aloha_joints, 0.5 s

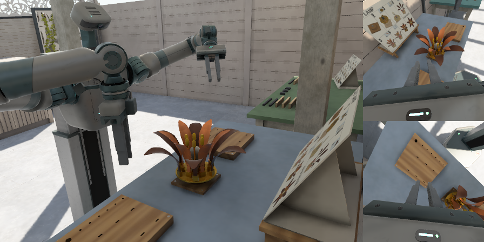R joints 113 57 -97 112 -74 96 25, 534 -324 247, 0 1 -100, -50 87 1, 26. L joints 138 78 -114 129 -65 55 -5, 501 261 341, 42 -60 -68, -82 -57 0, 26. Torso joints 665. Base. Camera 1031 -770 578, -53 77 -34, 83 55 -5
[2.408, 1.359, -1.996, 2.251, -1.136, 0.953, -0.082, 0.20, 1.972, 0.992, -1.693, 1.947, -1.288, 1.678, 0.438, 0.21, 0.665, 0.000, 0.000, 0.000]

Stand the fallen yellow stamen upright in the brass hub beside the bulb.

[2.407, 1.360, -1.997, 2.252, -1.138, 0.951, -0.082, 0.20, 1.977, 1.011, -1.703, 1.944, -1.297, 1.682, 0.415, 0.21, 0.665, 0.000, 0.000, 0.000]
